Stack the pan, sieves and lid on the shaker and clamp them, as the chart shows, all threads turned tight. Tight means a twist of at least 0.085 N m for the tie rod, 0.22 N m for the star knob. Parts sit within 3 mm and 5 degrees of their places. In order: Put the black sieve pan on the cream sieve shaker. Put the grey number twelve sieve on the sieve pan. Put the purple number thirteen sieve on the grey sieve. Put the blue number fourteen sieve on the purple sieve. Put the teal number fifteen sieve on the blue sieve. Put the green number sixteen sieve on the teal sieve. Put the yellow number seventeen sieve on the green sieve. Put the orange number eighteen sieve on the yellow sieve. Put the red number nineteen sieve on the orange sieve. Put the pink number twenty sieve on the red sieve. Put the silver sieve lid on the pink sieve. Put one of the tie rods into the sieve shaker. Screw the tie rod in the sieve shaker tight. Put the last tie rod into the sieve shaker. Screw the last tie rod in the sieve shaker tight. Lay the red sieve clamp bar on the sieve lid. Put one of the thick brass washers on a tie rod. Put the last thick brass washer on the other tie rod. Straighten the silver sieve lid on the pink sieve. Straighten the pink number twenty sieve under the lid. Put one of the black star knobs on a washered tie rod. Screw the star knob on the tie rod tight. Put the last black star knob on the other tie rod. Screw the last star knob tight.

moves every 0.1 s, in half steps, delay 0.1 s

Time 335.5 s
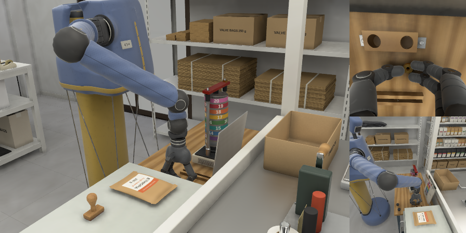C521 R494693572500600500419500558011t500481659i515516661m485513660e407543557

R500482502e488510498
R500476502
R500470504
R504454508
R508440512m500497499
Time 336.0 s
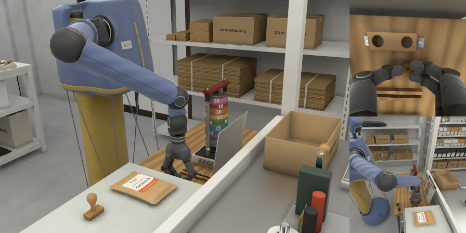C521 R494688572500600500419500558010t500481659i515514661m485513660e405542557

R516422520
R522408530e502458504
R528394538t500505497i500496497m500496498e512448508
R532386542i500495497e516446510
R534384544e518446512
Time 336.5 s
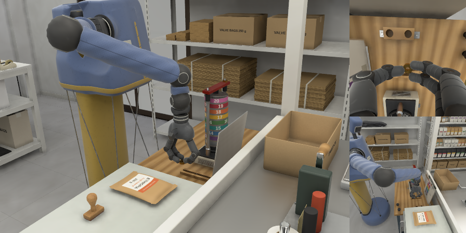C521 R499666578501600500419501558010t500481659i515514661m485513660e404532558

R534384544502498502500e520444514
R534384542e522444516
R534384542e524442518
R534384544e526444520
R534384544500498500500e524444522
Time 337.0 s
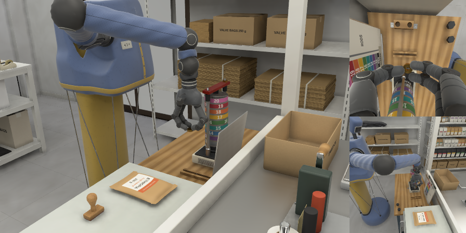C521 R508635589500600500418500558010t500481659i515514660m485513660e409516562

R534384544e524444524
R536386544e528444526
R542394552e540446530
R550408562e552444536
R556438570500498502500e562428550
